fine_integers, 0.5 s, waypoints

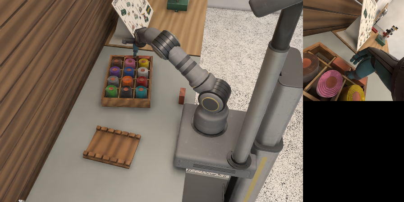R 472 -420 892, 20 3 -98, 14 -99 0, 32, tips 12 17 104, 18 61 106, 3 63 105. Base. Camera 135 865 1878, 13 -69 -71, -98 -19 0
47193,-41972,89245,-30999,-2191,-3091,3208,1250,1711,10443,1822,6088,10555,344,6269,10529,0,0,0

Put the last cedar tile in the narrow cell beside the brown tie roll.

39010,-39691,91344,-28765,-10465,-2610,3182,1271,1634,10447,1820,6159,10554,343,6117,10523,-2,0,-1
